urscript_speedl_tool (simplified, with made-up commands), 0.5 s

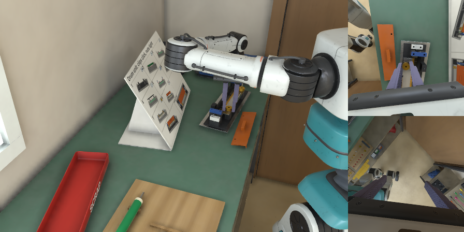R 789 461 1175, 0 100 0, 96 0 28, 128. L 212 716 1138, 0 100 0, -98 0 22, 24. Base. Camera 782, 0 55 83, 100 -1 0

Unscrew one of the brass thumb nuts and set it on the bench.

right: speedl(in_tool([0.000, 0.000, 0.000, 0.00, 0.00, 0.00]), a=5)
right: rq_move(0)
left: speedl(in_tool([0.000, 0.001, 0.000, 0.00, 0.00, -2.03]), a=5)
left: rq_move(255)
set_base([0.000, 0.000, 0.000])
